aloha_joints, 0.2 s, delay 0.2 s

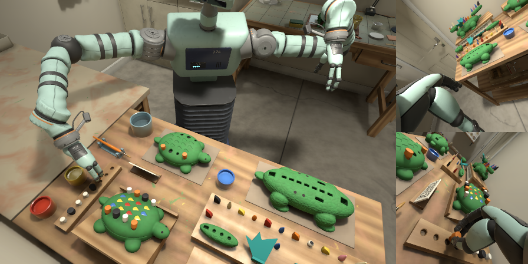R joints 100 88 -86 80 142 -54 -23, 640 -377 59, 6 5 -100, 77 63 7, 8, tips 13 28 104, 20 49 105, 5 49 105. L joints 27 88 41 128 140 -131 90, 411 357 207, 0 0 -100, -100 0 0, 81, tips 13 10 103, 18 -89 104, 3 -90 105. Torso joints 113. Base. Camera 1004 -112 632, -67 6 -74, 7 100 2
[0.477, 1.533, 0.717, 2.234, 2.435, -2.289, 1.573, 1.00, 0.013, 0.010, 0.103, 0.018, -0.089, 0.104, 0.003, -0.090, 0.105, 1.737, 1.544, -1.504, 1.401, 2.484, -0.948, -0.402, 0.10, 0.013, 0.028, 0.104, 0.020, 0.049, 0.105, 0.005, 0.049, 0.105, 0.113, 0.000, 0.000, 0.000]

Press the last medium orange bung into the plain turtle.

[0.476, 1.532, 0.716, 2.234, 2.434, -2.290, 1.572, 1.00, 0.013, 0.010, 0.103, 0.018, -0.089, 0.104, 0.003, -0.090, 0.105, 1.939, 1.629, -1.612, 1.704, 2.122, -0.868, 0.152, 0.00, 0.014, 0.040, 0.100, 0.019, 0.043, 0.103, 0.005, 0.042, 0.102, 0.113, 0.000, 0.000, 0.000]
